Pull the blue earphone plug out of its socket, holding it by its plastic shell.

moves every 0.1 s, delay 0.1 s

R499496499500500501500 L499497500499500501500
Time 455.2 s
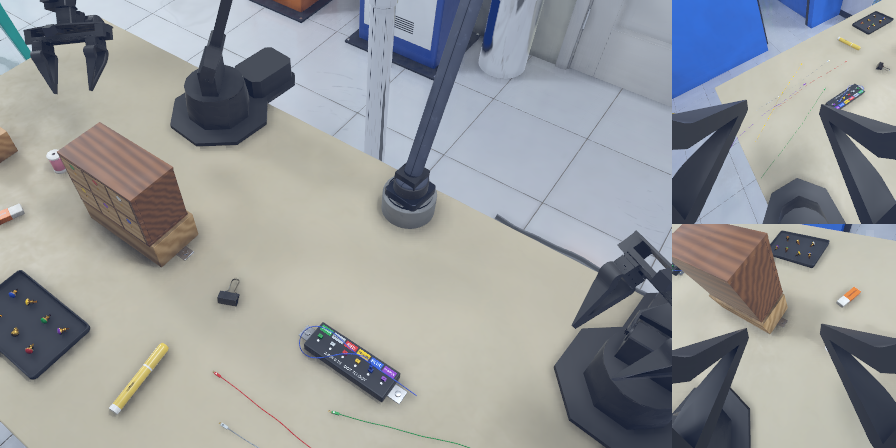C552 R377671468503564423402518511066 L564644326427563473468504595066

L498498500499501501500
L495501502499502500494
L487510504500506499500
L477522509500512498489
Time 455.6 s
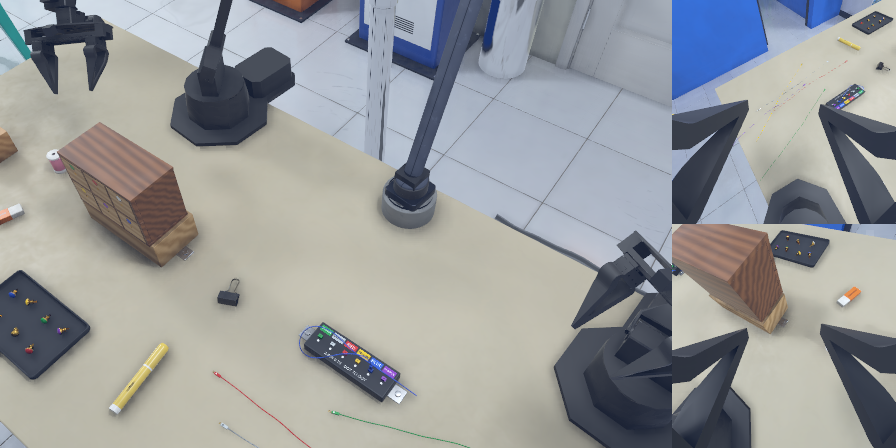C552 R377671468503564423402519511066 L563644326427563473469505595064

L466535514500517497500
L459545517500520496493
L454551521500523495500
L453553521500524495493
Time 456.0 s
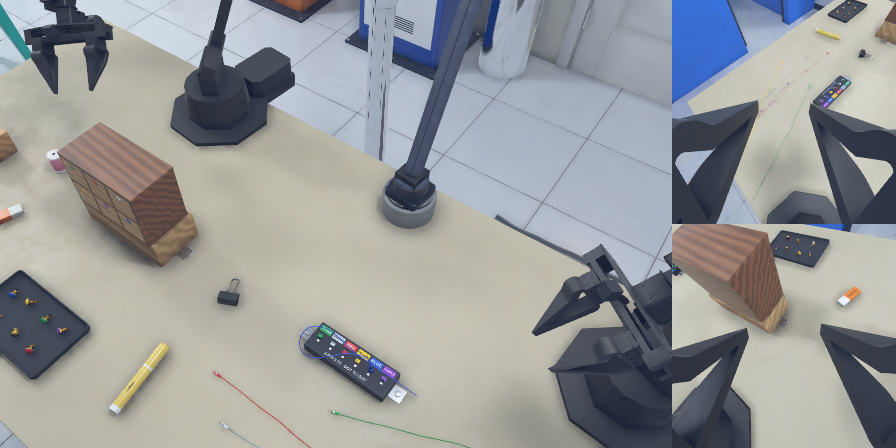C552 R377671468503564423402519511066 L553655331426566488488505599046

L453553521501524495500
L453553522502523496493
L454553522502523496500
L454553523502523496494
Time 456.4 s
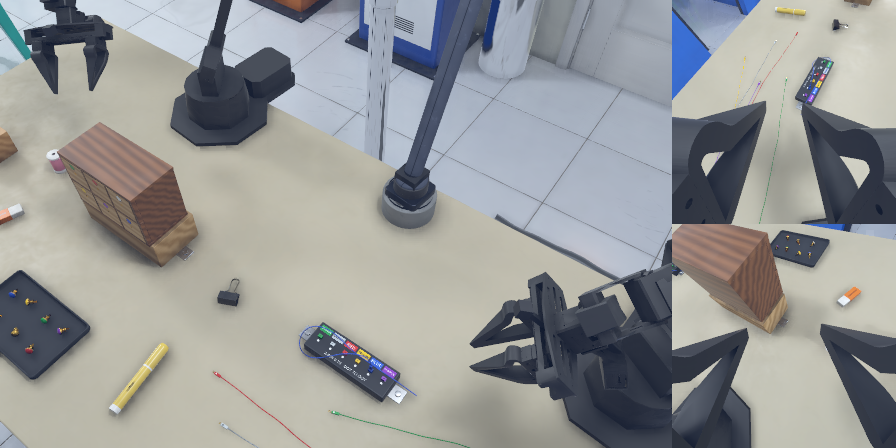C552 R377671468503564423402519511066 L538673338430571508517506598032

L455552522502522495500
L456550522503521495496
L458544520503519497500
L461537518502517498500
